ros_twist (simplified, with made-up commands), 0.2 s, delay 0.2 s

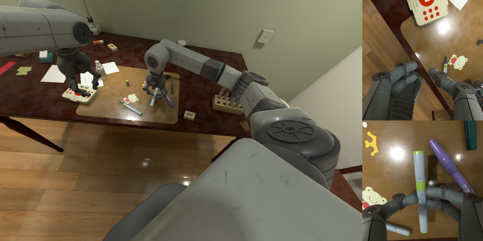R 592 -322 28, 7 1 -100, -74 -66 -6, 10, tips 0 -15 129, 12 12 130, -12 12 130. L 656 -66 160, 0 1 -100, 26 -97 0, 20, tips 0 19 146, 12 -18 147, -12 -18 146. Camera 170 -54 580, 33 -43 -84, -63 -76 14

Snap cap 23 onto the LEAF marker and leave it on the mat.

right_twist: {linear: {x: -0.001, y: -0.008, z: -0.055}, angular: {x: -0.01, y: 0.04, z: -0.05}}
right_gripper: {position: 0.000}
right_thumb: {thumb_x: 0.000, thumb_y: 0.000, thumb_z: 0.000}
right_index: {index_x: 0.000, index_y: 0.000, index_z: 0.000}
right_middle: {middle_x: 0.000, middle_y: 0.000, middle_z: 0.000}
left_twist: {linear: {x: 0.000, y: 0.000, z: 0.000}, angular: {x: 0.00, y: 0.00, z: 0.00}}
left_gripper: {position: 0.020}
left_thumb: {thumb_x: 0.000, thumb_y: 0.000, thumb_z: 0.000}
left_index: {index_x: 0.000, index_y: 0.000, index_z: 0.000}
left_middle: {middle_x: 0.000, middle_y: 0.000, middle_z: 0.000}
